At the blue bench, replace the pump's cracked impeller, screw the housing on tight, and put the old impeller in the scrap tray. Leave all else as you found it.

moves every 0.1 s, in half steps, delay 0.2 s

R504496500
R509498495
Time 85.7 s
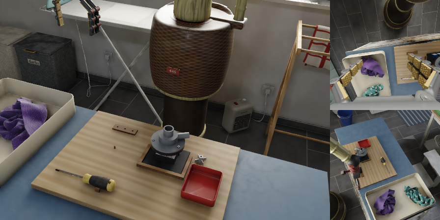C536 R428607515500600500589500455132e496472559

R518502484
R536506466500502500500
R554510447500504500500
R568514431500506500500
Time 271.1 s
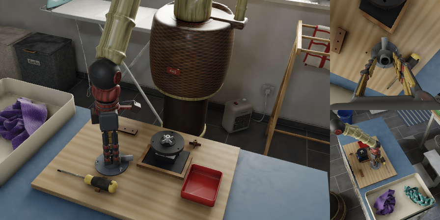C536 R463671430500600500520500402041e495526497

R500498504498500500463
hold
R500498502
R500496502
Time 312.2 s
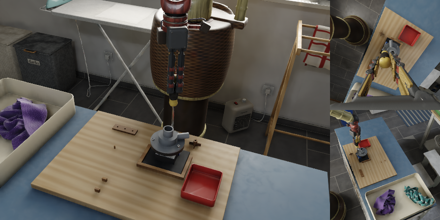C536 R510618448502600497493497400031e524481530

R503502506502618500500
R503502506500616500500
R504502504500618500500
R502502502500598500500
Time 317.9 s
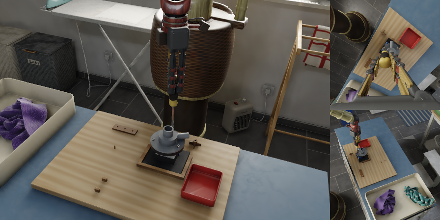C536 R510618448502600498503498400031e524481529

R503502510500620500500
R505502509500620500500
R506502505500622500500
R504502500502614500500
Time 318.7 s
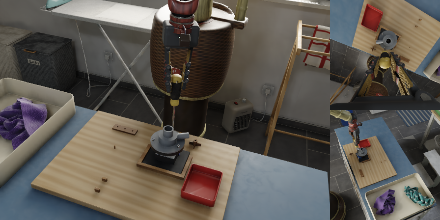C536 R511618449498600499400498493031e526481529

hold
hold
R496492502500500500500
R496482502500492500500
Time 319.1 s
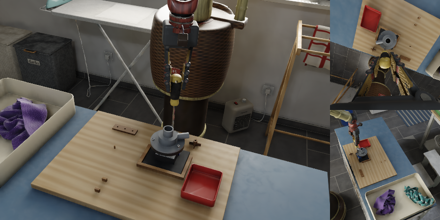C536 R511618449499600499400499494031e526481529

R494482501500450500500
R498488504500406502500
R496496504500386500500
R496496502500380500500
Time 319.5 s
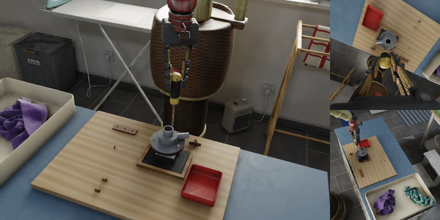C536 R511616448499600499409498459031e526480530

R496496500500380500500
R498496498500382500500
R500496500500382500500
R500496500500380500500
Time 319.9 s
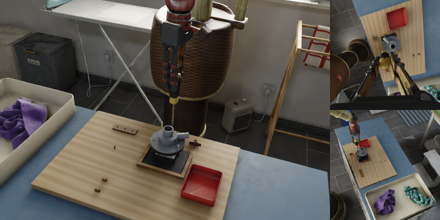C536 R510616448500600499474499403031e525481529

R500496500500380500500
R500496500500380500500
R502496498500380500500
R502496500500380500500
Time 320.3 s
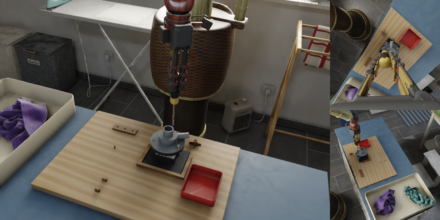C536 R510616447501600499550499413031e525481529

R502496500500380500500
R504496502500380500500
R504496502500380500500
R504496504500380500500
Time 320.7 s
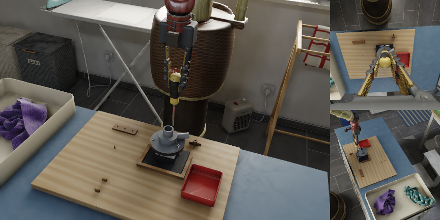C536 R511616446501600501600499497031e525482527

R504496504500382500500
R503496506500382500500
R503496506500380500500
R501496506500380500500
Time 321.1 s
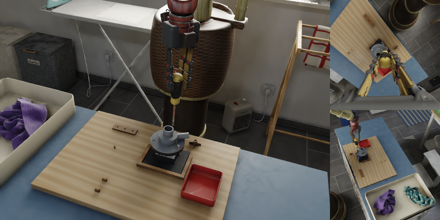C536 R512616446500600502573499568031e526482527

R501496508500380500500
R501496508500388500500
R499496506500430500500
hold
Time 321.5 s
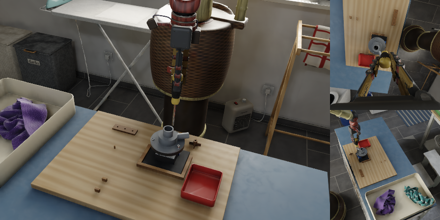C536 R513616447499600502493498600031e527481528

R500496500500496500500
R500496502
hold
R498498504
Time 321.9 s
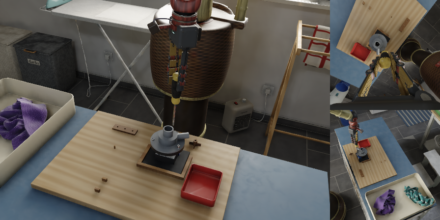C536 R513616447498600502472498596031e527481528

R498508504
R497516506498508500500
R500512502498550500500
R498504498500594500500
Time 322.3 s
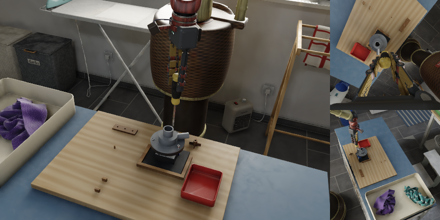C536 R513617447498600501473498596031e526482527

R496504496500616500500
R492504497498620500500
R490504499498620500500
R490502499498620502500
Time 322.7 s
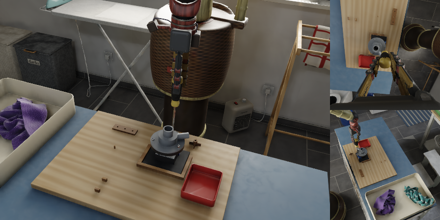C536 R512618446499600503540498592031e526483525

R490502503498622502500
R491502505498622504500
R491502507498620504500
R493502509498620504500
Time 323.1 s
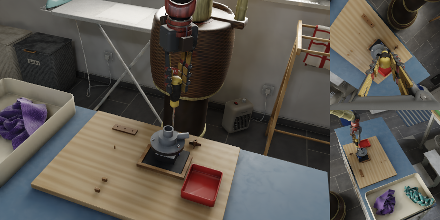C536 R511618446502600502599497515031e524483525

R493502509500622504500
R493502511500622502500
R495502514500620502500
R495502512502620502500
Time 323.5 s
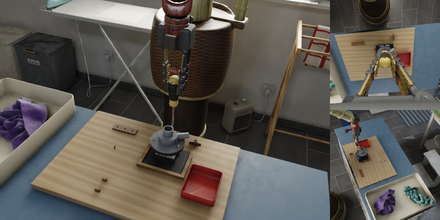C536 R510618446503600500580498440031e524482527

R499502512502620502500
R501502512502622502500
R503502510502622502500
R503502510502620500500
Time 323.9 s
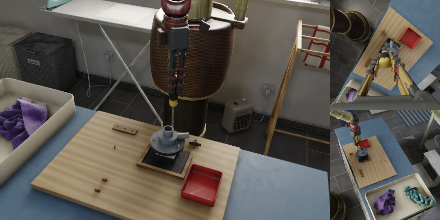C536 R510618448501600498492498400031e524481529

R505502509502620500500
R505502507502620500500
R506502503502620500500
R504502502500614500500
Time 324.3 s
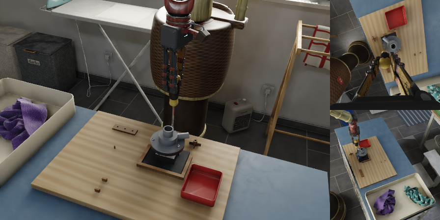C536 R511618449499600498424498435031e525481529

R502502502500572500500
R500502504498526500500
R497502506
Re498514498
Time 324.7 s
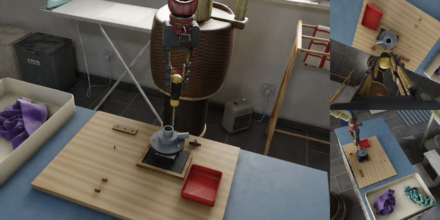C536 R511618448499600500400499494031e526481528

hold
hold
R498492504
R496482502500492500500
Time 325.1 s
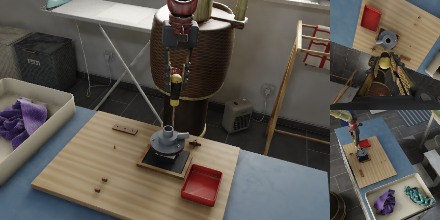C536 R511618449499600499400499494031e526481529

R494482501500450500500
R496488504500406500500
R495496506500386500500
R496496502500382500500
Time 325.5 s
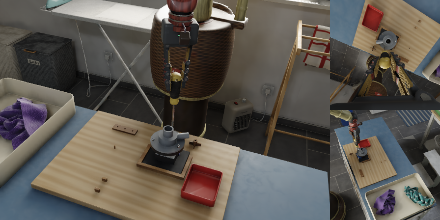C536 R511616448499600499409499459031e526480530

R498496500500380500500
R498496498500380500500
R498496498500380500500
R500496500500382500500
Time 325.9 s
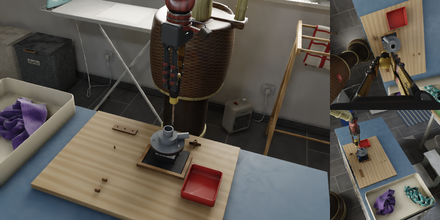C536 R510616448500600499464499407031e525481529

R500496500500382500500
R502496500500380500500
R502496498500380500500
R502496500500380500500
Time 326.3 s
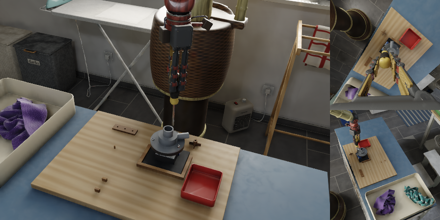C536 R510616447501600499550499413031e525481528

R502496500500380500500
R504496502500380500500
R504496504500380500500
R504496504500380500500
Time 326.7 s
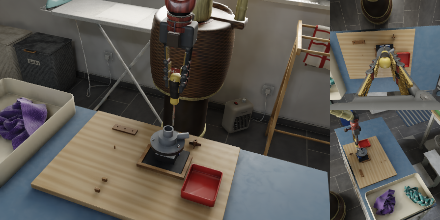C536 R511616446501600501600499497031e525481527

R504496504500380500500
R504496504500380500500
R503496506500382500500
R503496508500382500500
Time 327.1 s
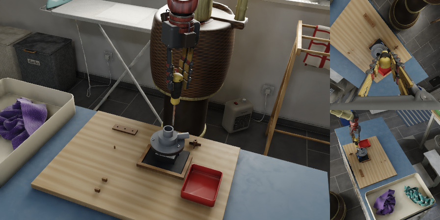C536 R512616446500600501573499569031e526481527

R501496508500380500500
R499496508500388500500
R500496504500430500500
R500496502500474500500
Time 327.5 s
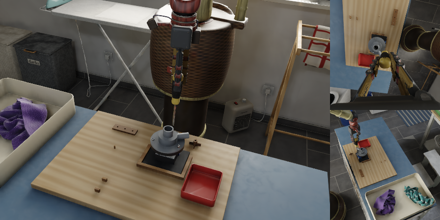C536 R513616447499600501493499600031e526481528

hold
hold
R498508504
R497516506498508500500
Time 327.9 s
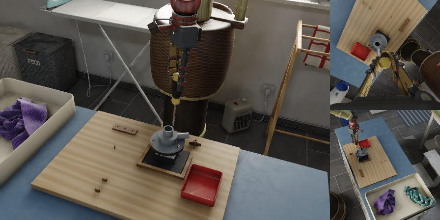C536 R513616447499600501472498596031e526481528

R498514502498546500500
R498506496500586500500
R496504496500606500500
R494502497498612500500
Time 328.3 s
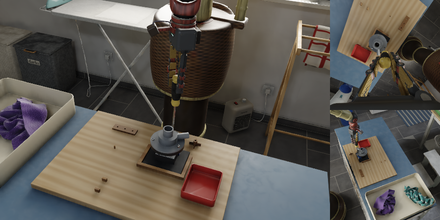C536 R513618447499600501495499600031e526482526

R492502501496612500500
R492502503496612502500
R492502501498612502500
R492502503498612502500
